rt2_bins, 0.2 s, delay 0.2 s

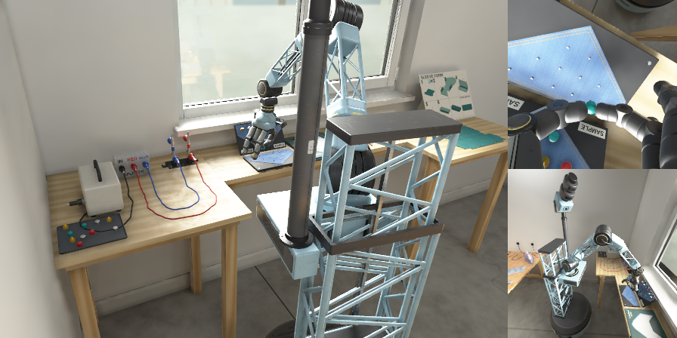R 714 15 64, 2 5 -100, -54 84 3, 8, tips 0 -19 158, 30 95 177, 0 13 160, -30 95 177. Base. Camera -785 579 773, 84 -29 -46, -31 -95 3

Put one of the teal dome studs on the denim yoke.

0 130 125 126 128 128 128 255 128 128 128 128 128 128 128 128 128 128 128 128 128 128 128
